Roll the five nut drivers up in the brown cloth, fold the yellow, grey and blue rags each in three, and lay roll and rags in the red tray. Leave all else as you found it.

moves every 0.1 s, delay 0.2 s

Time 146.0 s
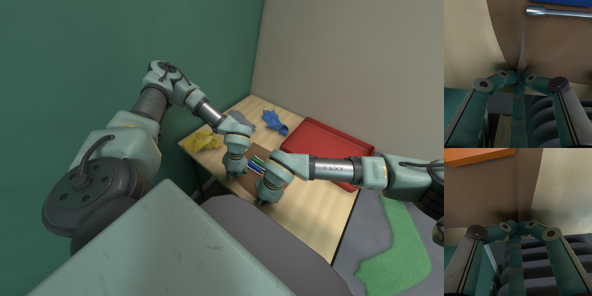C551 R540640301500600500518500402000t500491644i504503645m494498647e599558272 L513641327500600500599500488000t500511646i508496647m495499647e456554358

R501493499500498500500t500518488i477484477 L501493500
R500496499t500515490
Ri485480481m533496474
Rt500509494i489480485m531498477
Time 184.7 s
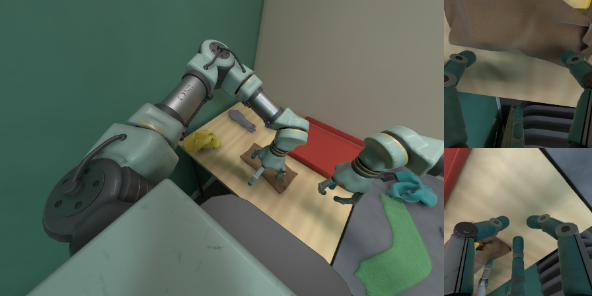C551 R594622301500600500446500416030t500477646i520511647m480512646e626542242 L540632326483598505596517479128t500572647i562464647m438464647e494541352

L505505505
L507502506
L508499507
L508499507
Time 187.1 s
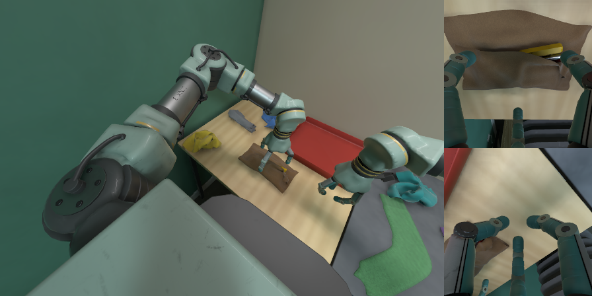C551 R594622301500600500446500416030t500477646i520511647m480512646e626542242 L552630342500600501597501478128t500572647i562464647m438464647e489543354

L501513502500492500500
L502513502500492499500
L501513501500493499500
L500512500500495500500
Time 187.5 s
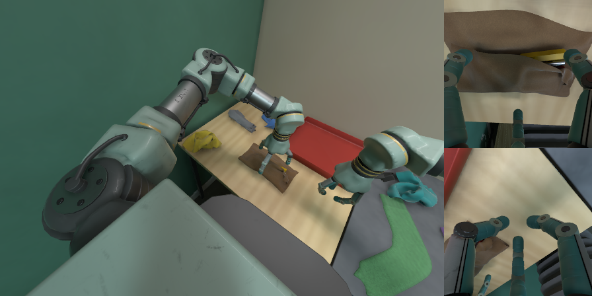C551 R595622301500600500446500416030t500477646i520511647m480512646e626542241 L553634342499600501599501485136t500576647i566462647m434462647e490546353

L500510500
L500509499501498500500
L500509499
L499509499
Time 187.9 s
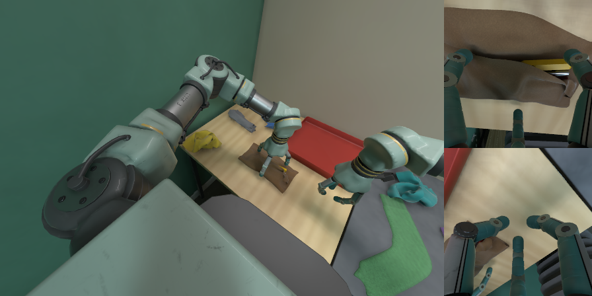C551 R594622301500600500446500416030t500477646i520511647m480512646e626542241 L553639343499600500600501492136t500576647i566462647m434462647e491550353

L499508499500499500500
hold
hold
hold
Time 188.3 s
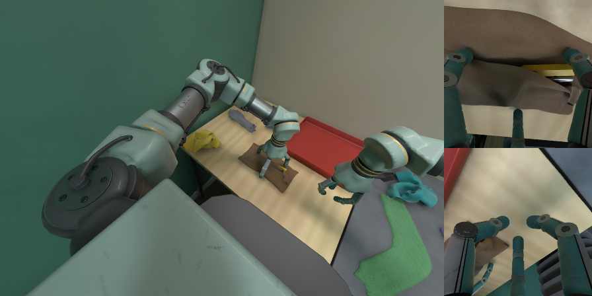C551 R594622301500600500446500416030t500477646i520511647m480512646e626542241 L553643343500600501600500493136t500576647i566462647m434462647e491552353

L498499499500501500500t500495500i498501500m503502500
L498499498t500487500i491505500m510506500
L497499497500502500500
L497498497i491505499m509505499
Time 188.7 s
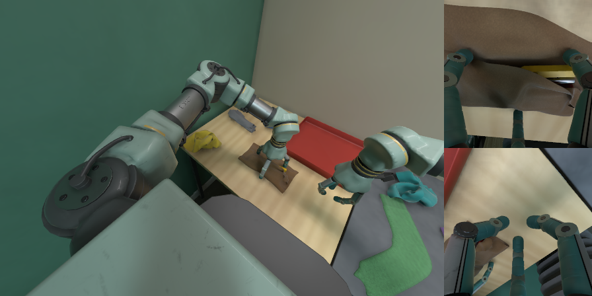C551 R594622301500600500446500416030t500477646i520511647m480512646e626542241 L553643343500600501600501493132t500573647i565463647m436463647e491552353

L497498497500502500500t500496500i492505499m510505500
L497498497500502500500t500496500i491505500m510506500
L497499497500502500500t500495500i490506500m511506500
L497499497500502500500t500507500i489506500m510506500
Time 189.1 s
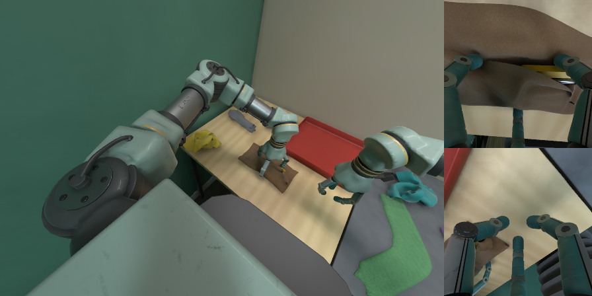C551 R594622301500600500446500416030t500477646i520511647m480512646e626542241 L553643342500600501600501491107t500563647i553470647m448470647e491552353

L497499496500502500500i490505500m510506500
L497499496i489505500m510506500
L497499496500502500500i489505500m510506500
L497499497i489505500m510506500
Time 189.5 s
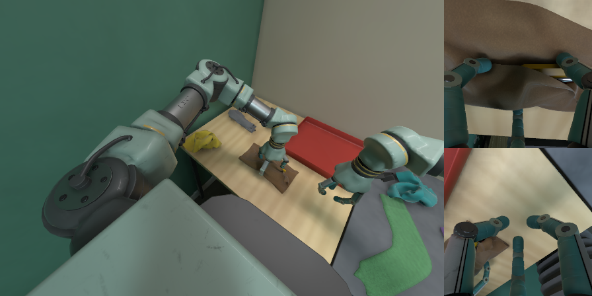C551 R594622301500600500446500416030t500477646i520511647m480512646e626542241 L552643341500600501599501488096t500568647i543476647m457475647e490552354

L497499497500502500500t500488500i495501499m505503499
L497499497t500478500i488506497m512507497
L497499497500502500500t500471498i481510494m519511494
L497499496500502500500t500476497i479511493m522513493
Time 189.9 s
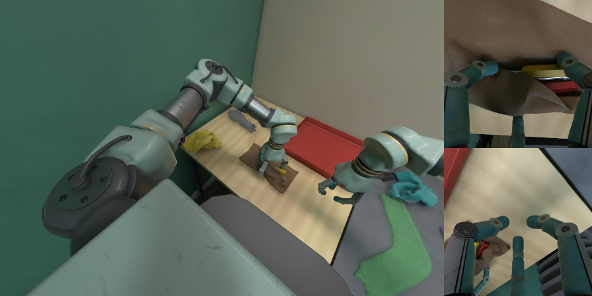C551 R594622301500600500446500416030t500477646i520511647m480512646e626542242 L551643340500600501599501486083t500564647i536480647m463479647e490552354

L497499496500502500500t500481497i481509494m523513493
L497499497500502500500t500484497i484507495m520512493
L497499497t500488498i489505498m514508496
L497499497500502500500t500496500i496499502m507504500
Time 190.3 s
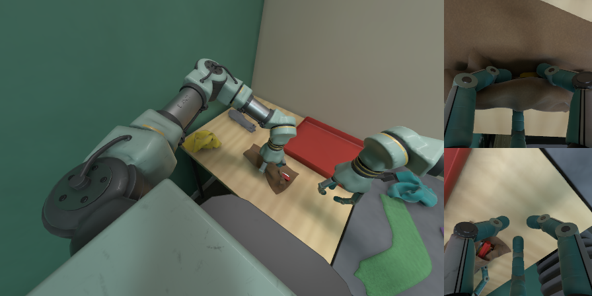C551 R594622301500600500446500416030t500477646i520511647m480512646e626542241 L550643339500600501599501484037t500537644i517492641m479488642e489552354

L497500497500502500500t500504502i504493505m499500503
L497501497t500506502i506492505m497499503
L496502497500502500500t500505502i505492505
L496501496
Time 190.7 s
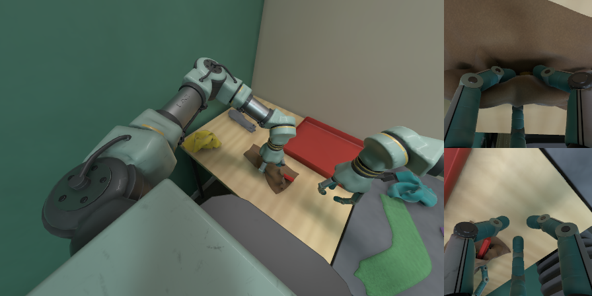C551 R595622301500600500446500416030t500477646i520511647m480512646e626542242 L550643339500600501598500482034t500534645i517495643m480488645e489551354

L496500496500502500500
L497499496500502500500
L497499497500502500500
L497499497500502500500
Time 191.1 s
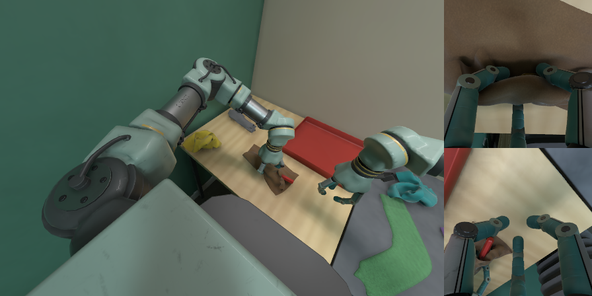C551 R594622301500600500446500416030t500477646i520511647m480512646e626542241 L549643338500600501598500480042t500538646i521489646m478487646e488551354

hold
hold
hold
hold
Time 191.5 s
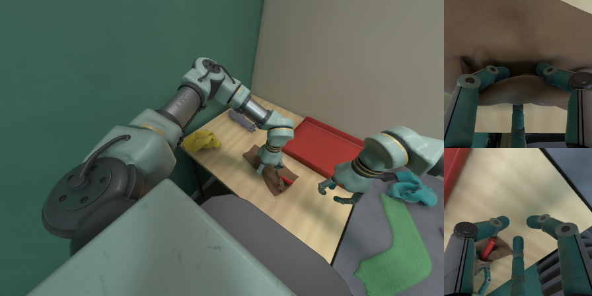C551 R594622301500600500446500416030t500477646i520511647m480512646e626542241 L548643337500600501597500478042t500538646i521489646m478487646e488551354

R496501501502499501500
R492505502504496502500
R486510505506492504500
R481513507508488506500
R478515508510486508500
R476517508511486508500
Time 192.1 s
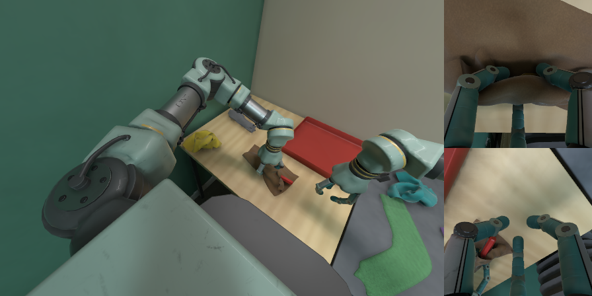C551 R592624302498600503449502414030t500477646i520511647m480512646e626544241 L548643337500600501598500478042t500538646i521489646m478487646e488551354

R476517509511486508500
R477517509511486508500
R481515508509489506500
R485514506506492505500
